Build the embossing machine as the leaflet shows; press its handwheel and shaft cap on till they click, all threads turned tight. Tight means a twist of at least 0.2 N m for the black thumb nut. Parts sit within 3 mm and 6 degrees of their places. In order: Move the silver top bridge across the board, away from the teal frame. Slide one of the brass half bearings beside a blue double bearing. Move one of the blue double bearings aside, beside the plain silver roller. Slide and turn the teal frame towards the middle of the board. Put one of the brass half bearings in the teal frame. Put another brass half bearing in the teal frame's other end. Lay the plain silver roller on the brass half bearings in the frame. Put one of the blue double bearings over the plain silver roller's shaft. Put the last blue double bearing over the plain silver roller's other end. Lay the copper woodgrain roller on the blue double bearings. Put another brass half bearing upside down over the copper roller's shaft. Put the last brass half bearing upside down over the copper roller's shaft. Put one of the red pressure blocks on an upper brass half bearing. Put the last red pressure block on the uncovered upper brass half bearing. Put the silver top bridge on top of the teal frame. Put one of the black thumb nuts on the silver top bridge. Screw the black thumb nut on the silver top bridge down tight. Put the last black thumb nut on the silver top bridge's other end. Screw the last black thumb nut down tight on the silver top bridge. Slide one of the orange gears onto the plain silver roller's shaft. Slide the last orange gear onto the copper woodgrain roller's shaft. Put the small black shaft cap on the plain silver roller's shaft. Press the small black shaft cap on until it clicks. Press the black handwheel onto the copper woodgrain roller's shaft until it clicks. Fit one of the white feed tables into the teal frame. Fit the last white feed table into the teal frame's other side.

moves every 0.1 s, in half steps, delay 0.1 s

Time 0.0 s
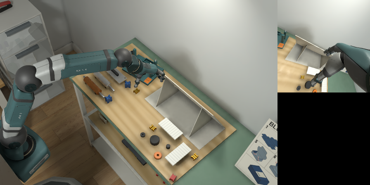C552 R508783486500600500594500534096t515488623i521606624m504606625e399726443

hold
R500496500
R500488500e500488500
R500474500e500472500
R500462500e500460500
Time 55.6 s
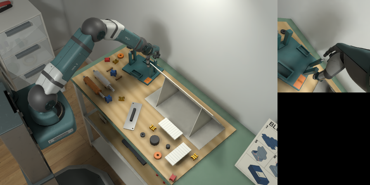C552 R517836567505600495564500577048t515503624i516590625m506544574e454720501

R500532498
R500518500
hold
hold
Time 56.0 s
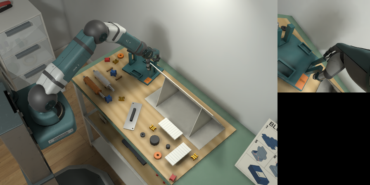C552 R517841567506600495564500577048t515503624i516590625m506544574e456724503

Rt500505500i500493501
R500502500
hold
Rt500504500i500496500
Rt500504500i500497500
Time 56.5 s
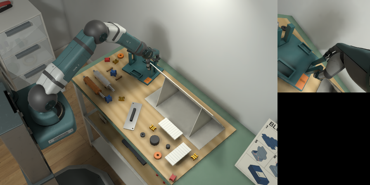C552 R517841567506600495564500577041t516508624i516583626m506544574e456724503

Ri500496500
Rt499504500i499495500
Ri499500500
Rt500507500i500493499
Rt502525496i503475495m500500498
Rt503541488i505459486m500500497
Rt504545485i506456483m500500497
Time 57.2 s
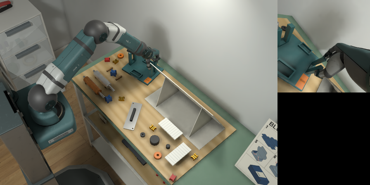C552 R517841567506600495564500577033t515513625i515579626m506544574e456724503

Rt503546484i502454481m500500497
Rm500500497
Rt504545484i503454481m500500497
Rt505545484m500500497
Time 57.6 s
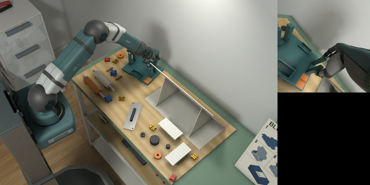C552 R517841567506600495564500577031t515515625i518578626m506544569e456724503

hold
Rm500500497
R500496500
R500490498
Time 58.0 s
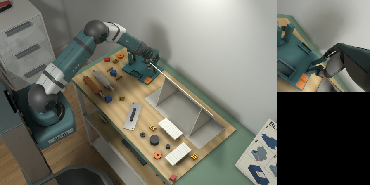C552 R517841567505600495564500577031t515515625i517578626m506544566e456724503

R500486498t506545484m500501497
R499484496502502500500
R495484483505510503500
R490482467507518507500
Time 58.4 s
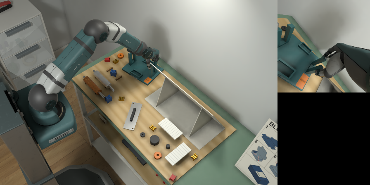C552 R517841567505600496565500576032t515515625i517579626m506545563e455723503

R487482456510522509500t504544484
R484482452512524508500
R482482454512524508500
R483482456512524508500
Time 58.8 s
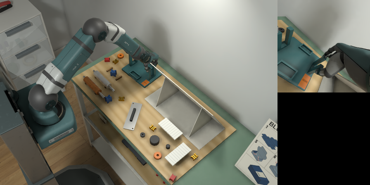C552 R513841560498600502576500565030t515518624i517582626m506545562e455719500

R483482458513524508500
R481482459513524508500
R477482459513524508500
R475482460515524508500
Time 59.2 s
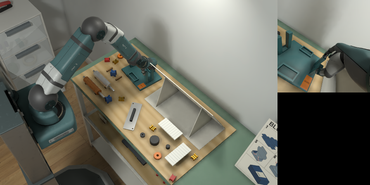C552 R510841553493599511585500552030t514518624i517582626m506545562e454715497

R475482462515524508500
R473482462517524507500
R471484462517524505500
R472484466517522505500
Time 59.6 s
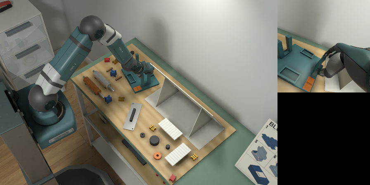C552 R504840546490597523593500537030t514518624i517582625m506545562e454712494

R480484477513514504500
R490486488506506501500
R497492494
R497500496
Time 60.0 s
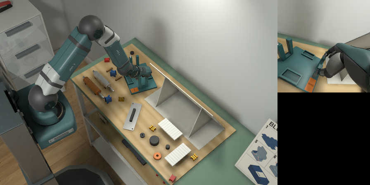C552 R501840543490595530596501529030t513518624i516582625m506545562e453710493

R498500498
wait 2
Rt502523495i501473495
Rt500501500i500500501
Rt500498500i500502500
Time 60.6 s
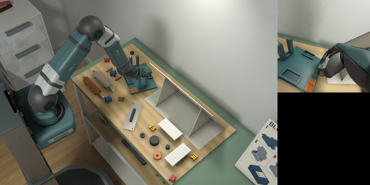C552 R501840543490595531596500529031t514518624i516582625m506545562e453711493

R500500498t500496500i501504500
Rt501486499i501509499m500499503
Rt501483499i500514499m500499506
Rt501490500i499507500
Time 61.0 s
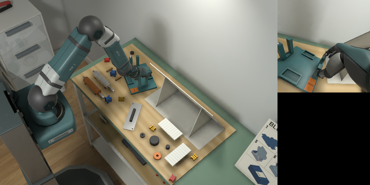C552 R501840543491595531596500529040t514512624i516588626m506545563e453711493

Rt501498500i499498500m500500506
Ri499494500m500500506
hold
Rm500500503
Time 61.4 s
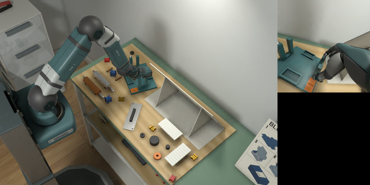C552 R501840543491595531596500529050t515502624i515592625m506544571e453711493

hold
hold
R500488500t500514500i500487500
R500476500
R500466500t500513500i500487500
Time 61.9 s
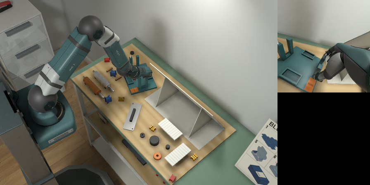C552 R501840543491595531596500529045t515506624i515587625m506544574e453710493

R498462498t500510500i500501500
R498462498t501504500i501494500
R500470500t500504499i501493499m500500498
R499482508497494496500t500504499i501489499m500500497
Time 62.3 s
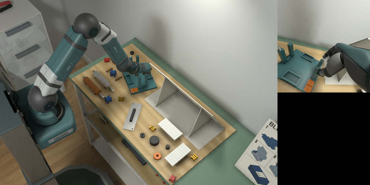C552 R501832543491595531596500529027t515520624i515581625m506544574e450705490

R496494515494486491500t500506499i500491499
R495498521492478487500t500507499i500492499m500500498
R494500525489474486500t500501500i500498500m500500503
R494500527489474484500t501517496i502482496m500500501
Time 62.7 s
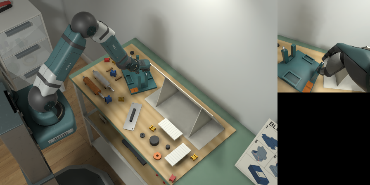C552 R501830545493596527593496538015t516526623i516568624m506544571e448704490

R492500528489472482500t499497501i499502501m500500503
R491498530489472482500t501508499i501492499m500500499
R491498530489472482500t499490503i498510503m500500501
R491500530489472482500
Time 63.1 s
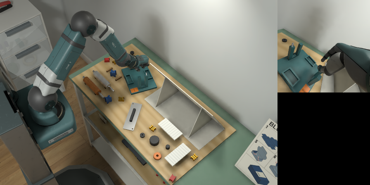C552 R500830550501598518582489556007t515531623i516562624m506544573e447705493

R492500528489472482500i499508501
R492500528489472482500
R491500530488472480500
R490500528490474479500
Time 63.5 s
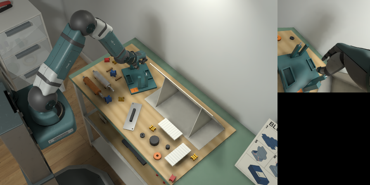C552 R499830556512599510567484573017t515524625i515569625m506544574e446706496

R490500528490474479500
R490500528488474480500
R490500528488474480500
R488502528490474479500
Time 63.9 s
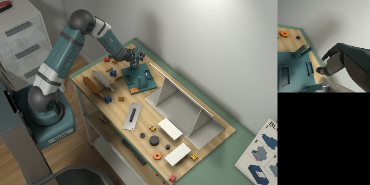C552 R498830562525597506549482585017t515524625i515569625m506544574e444707499

R490502528490474479500
R490500526490476479500
R490500526490476479500
R490502526490476477500
